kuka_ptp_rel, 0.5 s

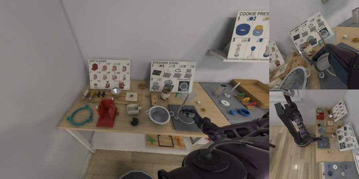R joints 36 99 -108 103 -84 -54 -108, 324 -464 922, 77 54 -35, 55 -83 -7, 0, tips 14 38 101, 14 44 104, 4 39 101, -8 35 48, -18 34 43. Torso joints 710. Base. Head -23 42. Camera 125 -37 1438, 68 -29 -67, -39 -92 0

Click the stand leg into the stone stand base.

PTP_REL {A1 -0.13, A2 -0.26, A3 -0.12, A4 -0.23, A5 0.03, A6 -0.27, A7 0.01}
SET_thumb({thumb_x -3.0, thumb_y -18.9, thumb_z 12.5})
SET_index({index_x 2.9, index_y 13.0, index_z 5.6})
SET_middle({middle_x 0.8, middle_y 9.8, middle_z 6.7})
SET_ring({ring_x 0.1, ring_y -1.3, ring_z 6.9})
SET_little({little_x -0.2, little_y -1.5, little_z 5.8})
